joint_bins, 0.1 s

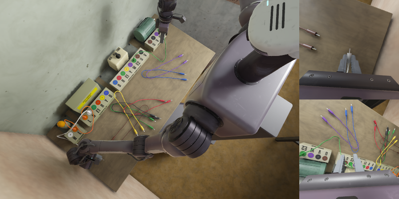R joints 94 54 -108 106 -71 13 115, 426 -202 1091, -14 21 -97, -43 87 25, 24. L joints 14 19 29 52 36 -94 -56, 326 542 858, -34 -10 -94, -25 97 -1, 11. Torso joints 928. Base. Camera 173 327 1939, 11 -23 -97, -80 -59 5

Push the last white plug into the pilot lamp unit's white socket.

128 128 128 128 128 128 128 55 122 119 141 153 130 122 119 0 128 128 128 128
